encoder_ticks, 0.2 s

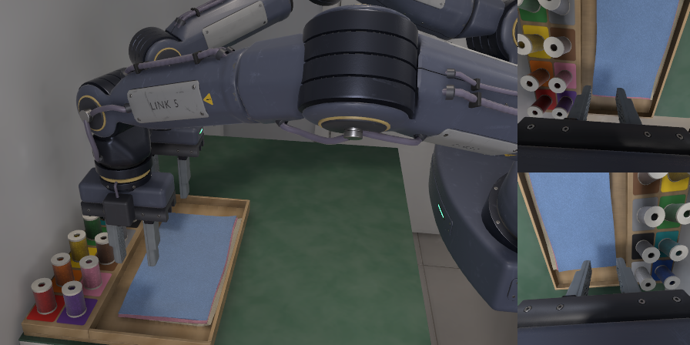R joints -19 77 16 43 -35 73 -52, 607 57 86, -1 0 -100, 100 0 -1, 36. L joints 20 62 38 65 -57 72 -65, 608 227 86, 0 0 -100, -100 0 0, 36. Torso joints 542. Base. Camera 365 810 570, 11 -86 -50, -99 -13 1
1834,2921,2230,2543,1645,2881,1458,36,2280,2749,2479,2793,1401,2865,1311,36,542,0,0,2048

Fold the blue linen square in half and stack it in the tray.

1837,2880,2251,2587,1628,2885,1480,43,2284,2711,2488,2822,1415,2875,1318,44,541,0,0,2048
